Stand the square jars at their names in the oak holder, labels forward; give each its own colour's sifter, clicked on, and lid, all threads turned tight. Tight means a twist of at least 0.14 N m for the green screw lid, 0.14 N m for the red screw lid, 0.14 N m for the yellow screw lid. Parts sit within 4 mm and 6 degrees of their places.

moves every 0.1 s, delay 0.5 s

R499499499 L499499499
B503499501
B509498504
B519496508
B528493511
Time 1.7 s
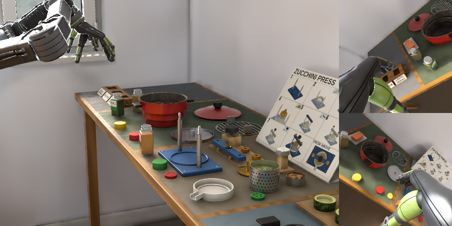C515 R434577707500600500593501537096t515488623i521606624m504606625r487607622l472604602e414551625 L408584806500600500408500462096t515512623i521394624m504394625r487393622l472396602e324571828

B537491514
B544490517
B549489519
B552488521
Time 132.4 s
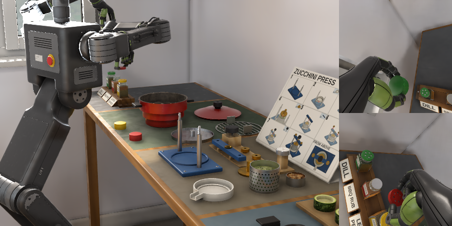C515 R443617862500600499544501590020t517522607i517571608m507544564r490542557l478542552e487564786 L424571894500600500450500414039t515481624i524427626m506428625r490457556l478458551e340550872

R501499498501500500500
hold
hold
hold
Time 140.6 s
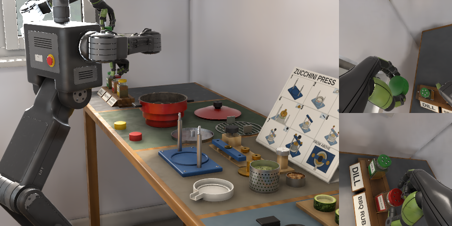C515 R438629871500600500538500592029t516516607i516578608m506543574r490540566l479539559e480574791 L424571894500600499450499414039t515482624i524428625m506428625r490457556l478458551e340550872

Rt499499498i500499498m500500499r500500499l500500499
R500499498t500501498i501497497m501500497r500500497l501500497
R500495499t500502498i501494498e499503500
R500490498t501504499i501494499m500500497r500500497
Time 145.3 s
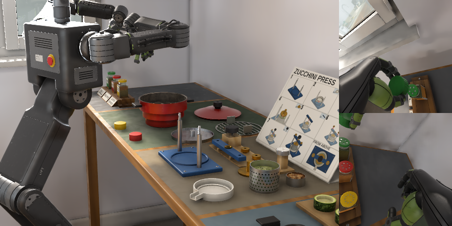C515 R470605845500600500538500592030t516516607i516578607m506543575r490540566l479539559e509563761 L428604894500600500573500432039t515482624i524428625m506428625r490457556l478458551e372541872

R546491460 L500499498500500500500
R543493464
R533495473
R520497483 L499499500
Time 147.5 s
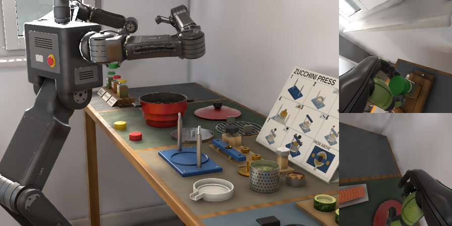C515 R517595807500600500538500592030t516516607i516578607m506543575r490540566l479539559e519565711 L429616894500600500597500474039t515482624i524428625m506428625r490457556l478458551e382547872

L499508500
L499508499
L499509499
hold
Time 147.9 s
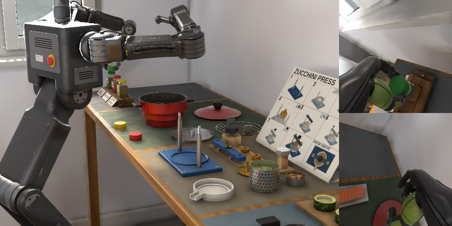C515 R517595807500600500538500592030t516516607i516578607m506543575r490540566l479539559e519565711 L427620894500600500597500474039t515482624i524428625m506428625r490457556l478458551e381549873

Lt500483497m500507499
hold
hold
L498503499
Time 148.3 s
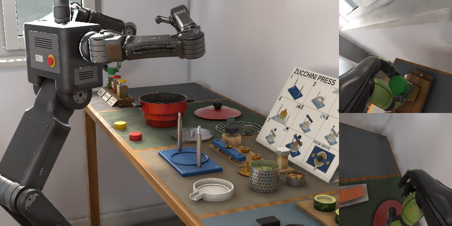C515 R517595807500600500538500592030t516516607i516578607m506543575r490540566l479539559e519565711 L427622894500600501597500474039t515482624i524428625m506429624r490457556l478458551e382551873

L498499499
R499499500 L498493499
L498488499
L499486499
L499488499
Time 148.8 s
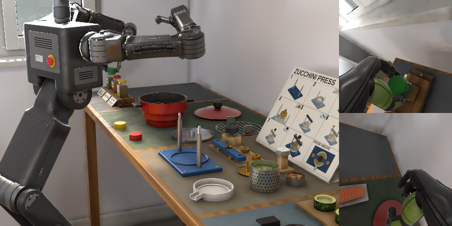C515 R517595807499600500538500592030t516516607i516578607m506543575r490540566l479539559e519565712 L427623895500600501597501474039t515482624i524428625m506428624r490457556l478458551e382551873

hold
hold
Lt502482497
hold
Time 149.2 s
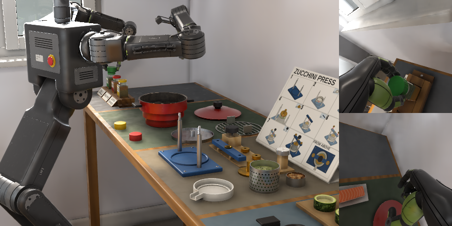C515 R517595807499600500538501592030t516516607i516578607m506543575r490540566l479539559e519565711 L427620895500600500597500474039t514482624i524428625m506428625r490457556l478458551e381550873

hold
L499501500
L499504500
L499507500
L499508500
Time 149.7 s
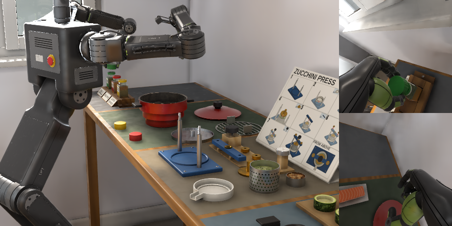C515 R517595807500600500538500592030t516516607i516578607m506543575r490540566l479539559e519565711 L427618895500600500597500474039t514482624i524428625m506428625r490457556l478458551e381549873

L499507500e503500499
L499507499e503501499
L499506499
L499506499
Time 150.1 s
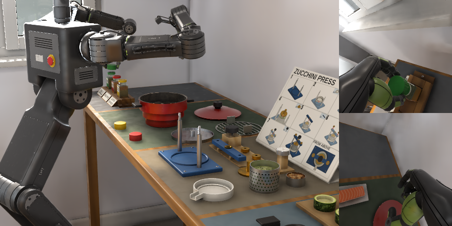C515 R517595807500600500538500592030t516516607i516578607m506543575r490540566l479539559e519565711 L427619895500600500597500474039t515482624i524428625m506428625r490457556l478458551e381549873

L499506500
L499507500
hold
hold
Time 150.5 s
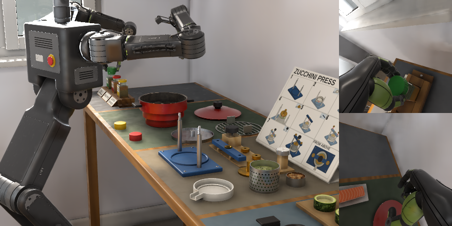C515 R517595807500600500538500592030t516516607i516578607m506543575r490540566l479539559e519565711 L427622895500600500597500474039t515482624i524428625m506428625r490457556l478458551e382550873

hold
L499502499
L499498499
L498493499
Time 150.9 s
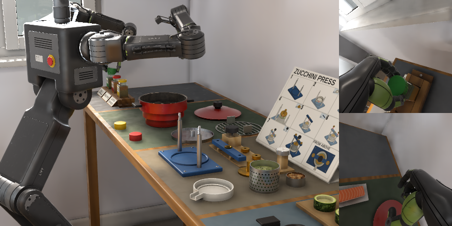C515 R517595807500600500538500592030t516516607i516578607m506543575r490540566l479539559e519565711 L427623895500600501597501474039t515482624i524428625m506428624r490457556l478458551e382551873

L498488500
L498486499500500499500
L499488499
L499493499
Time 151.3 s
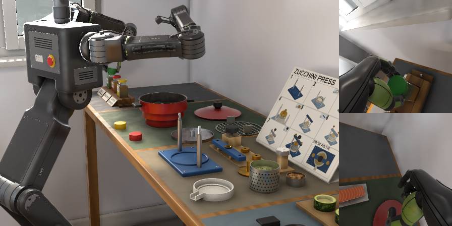C515 R517595807500600500538500592030t516516607i516578607m506543575r490540566l479539559e519565712 L427623895499600501597501474039t515482624i524428625m506428624r490457556l478458551e383551873

hold
hold
hold
hold
